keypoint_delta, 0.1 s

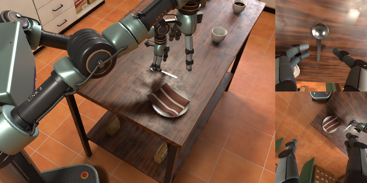R 135 541 638, 0 100 0, -21 0 98, 126, tips 0 -75 146, 12 74 147, -12 74 147. L 112 905 956, 8 100 -3, 47 -2 88, 60, tips 0 39 138, 12 -38 139, -12 -38 139. Camera 951, -1 76 65, 100 1 0

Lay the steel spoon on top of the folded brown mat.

R500500500 L509499494495502497485500503t500500501i500500500m500500500
